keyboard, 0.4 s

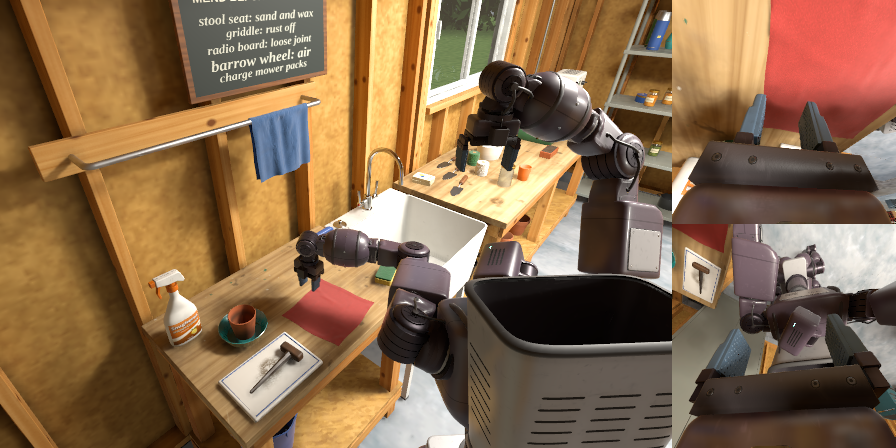R 328 343 794, 0 100 -1, 100 0 5, 94. L -95 919 1055, -1 100 -1, 84 0 -54, 43. Camera 1878, 0 53 85, 100 0 0

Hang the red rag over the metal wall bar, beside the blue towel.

L> d1 f44 w2
